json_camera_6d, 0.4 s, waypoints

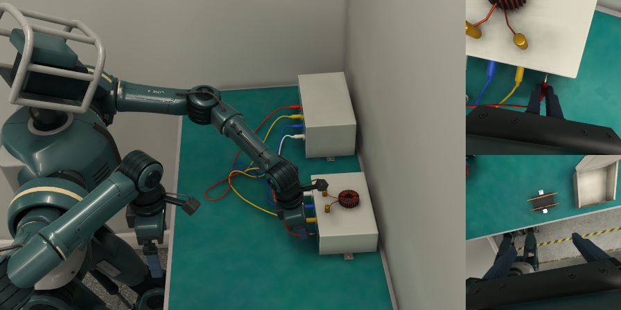R -147 184 1305, 8 75 66, 1 66 -75, 110. L 184 201 1715, 31 71 63, 1 66 -75, 11. Base. Camera 1344, -8 -75 -66
{"right": {"position": [-0.147, 0.184, 1.305], "rotation": [0.997, -0.066, -0.040, 0.013, 0.660, -0.751], "gripper": 0.110}, "left": {"position": [0.184, 0.201, 1.715], "rotation": [0.950, -0.239, -0.201, 0.007, 0.660, -0.752], "gripper": 0.011}, "base": [0.000, 0.000, 0.000]}

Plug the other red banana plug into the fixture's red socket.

{"right": {"position": [-0.147, 0.185, 1.305], "rotation": [0.997, -0.066, -0.040, 0.014, 0.661, -0.751], "gripper": 0.110}, "left": {"position": [0.206, 0.199, 1.714], "rotation": [0.949, -0.244, -0.201, 0.010, 0.660, -0.752], "gripper": 0.000}, "base": [0.000, 0.000, 0.000]}
